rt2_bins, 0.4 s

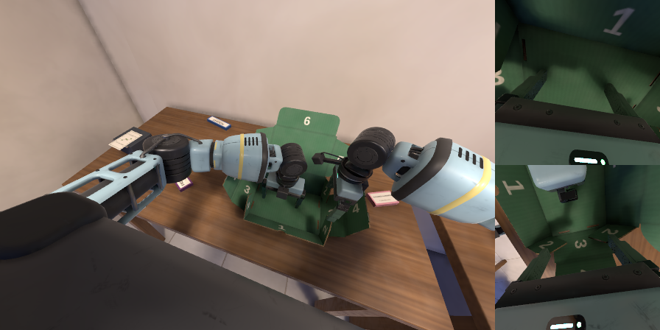R 499 -124 102, -2 2 -100, 100 3 -2, 110. L 502 21 15, 1 0 -100, 1 -100 0, 109. Base. Head 20 48. Camera 171 27 543, 63 23 -74, 34 -94 0

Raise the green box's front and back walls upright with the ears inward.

0 130 129 122 128 130 128 87 128 128 128 128 128 128 0 128 128 128 128 128
